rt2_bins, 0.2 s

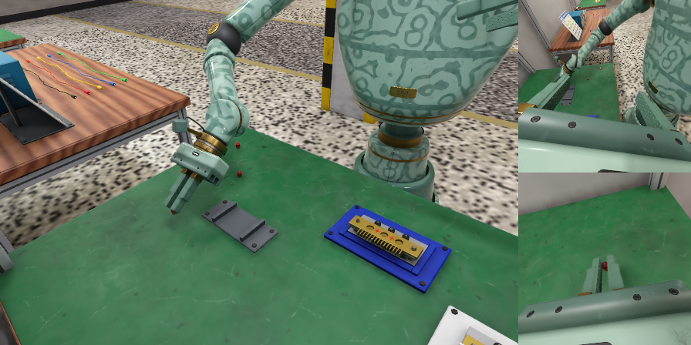R 619 -335 60, 82 -16 -55, -19 -98 0, 11. L 376 107 374, -22 -89 -40, -88 35 -30, 110. Camera 977 81 489, -70 -42 -58, -48 88 -6

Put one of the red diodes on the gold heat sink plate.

0 118 164 133 128 128 146 255 128 128 128 128 128 128 0
